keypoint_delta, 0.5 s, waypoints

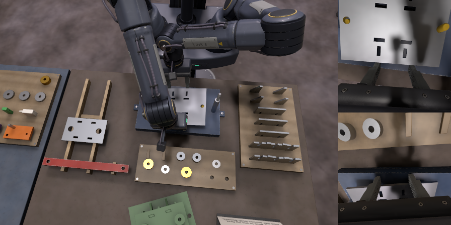R 6 770 282, 17 97 14, -98 16 10, 60. L 24 770 454, 13 97 -19, -98 15 10, 60. Base. Camera 801, -1 91 40, 100 2 0

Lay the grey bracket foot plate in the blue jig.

R506497504493502510492496510 L503496493491498497492503497 B500500500
